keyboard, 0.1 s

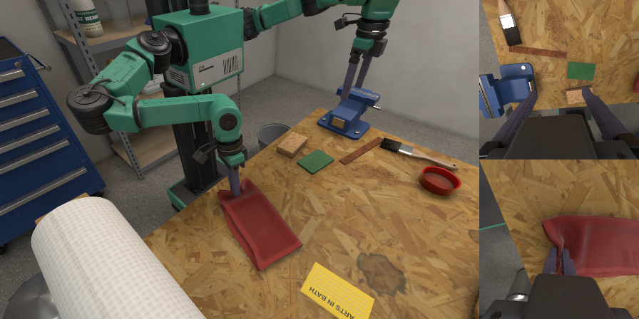R -25 515 438, 6 99 -11, 47 -12 -87, 8. L 309 309 625, 0 100 0, -69 0 -72, 80. Camera 540, -2 67 74, 100 2 0

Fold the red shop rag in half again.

R> d6 r17 s11 i1
